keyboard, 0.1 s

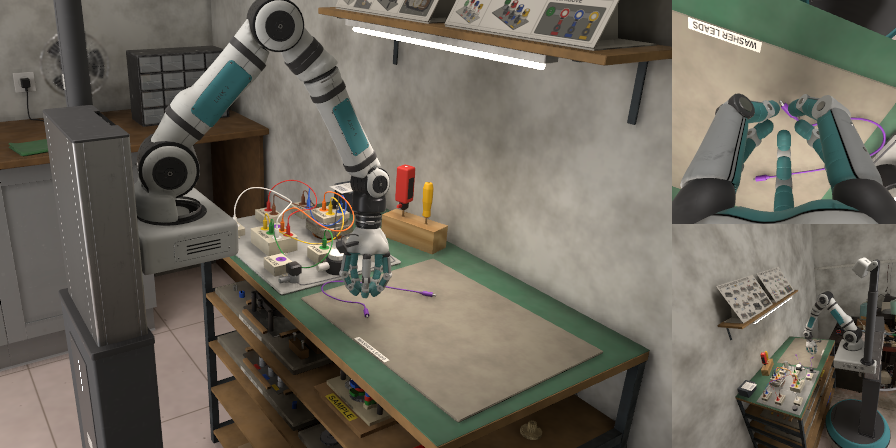R 86 736 1392, -1 98 -18, 5 19 98, 27, tips 0 -22 147, 21 -7 147, 13 17 146, -13 17 146, -20 -7 147. Base. Camera 817, 1 38 92, 100 -2 0

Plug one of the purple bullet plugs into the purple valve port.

> d4 f11 w8 q3
